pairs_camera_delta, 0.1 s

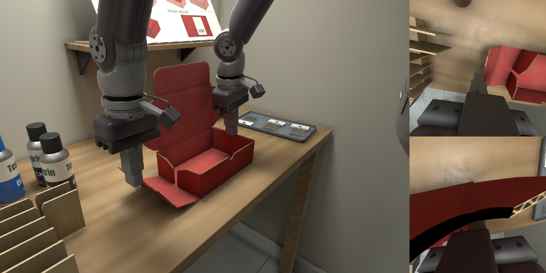R 73 -18 689, 7 86 50, 65 -42 63, 0. L -128 74 456, -2 91 41, 65 -30 70, 0. Base. Camera 347, 2 -91 -41

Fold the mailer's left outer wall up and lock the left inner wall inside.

R: position x=+0 y=+8 z=+3 rotation rx=-0.6 ry=-0.2 rz=+0.1 | L: position x=+6 y=-16 z=+3 rotation rx=+0.2 ry=+0.2 rz=-0.2 | base forward=+0 left=+0 turn_left=+0.0
